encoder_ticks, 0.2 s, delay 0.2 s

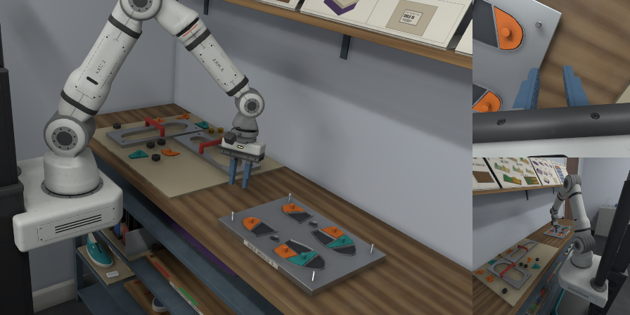R joints 36 22 115 -8 46 121, 414 -288 108, -9 -5 -99, -47 88 0, 28. Torso joints 508. Base. Camera -442 -1271 763, 59 69 -41, 78 -62 9
2462,2299,3354,1959,2570,3427,28,508,0,0,2048

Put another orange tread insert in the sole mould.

2314,2228,3467,2003,2513,3355,28,508,0,0,2048
